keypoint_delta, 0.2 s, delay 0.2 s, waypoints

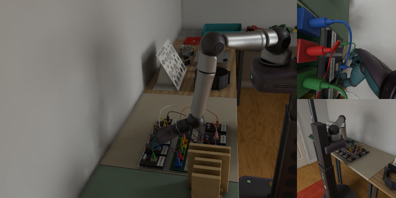R -11 831 1136, -45 71 54, -83 -11 -55, 31, tips 16 17 107, 16 82 107, 6 44 76, -10 40 69, -22 39 60. Base. Camera 885, -3 46 89, 100 6 0

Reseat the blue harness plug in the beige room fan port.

R513457492495500497503501502t500500500i500497501m501500499r500499500l501500499 B500500500
